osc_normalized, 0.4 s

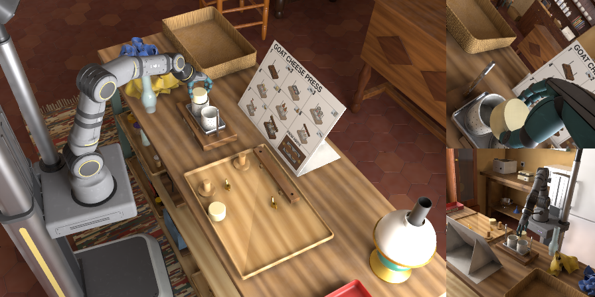R 486 236 952, -1 -1 -100, 95 30 -1, 51, tips 13 8 104, 18 71 105, 3 71 105. Camera 149 -1021 2084, 22 63 -74, 95 -32 1

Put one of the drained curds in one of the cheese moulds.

[0.030, 0.072, -0.041, 0.000, 0.000, 0.000, 0.10, 0.000, 0.000, 0.000, 0.000, 0.000, 0.000, 0.000, 0.000, 0.000]
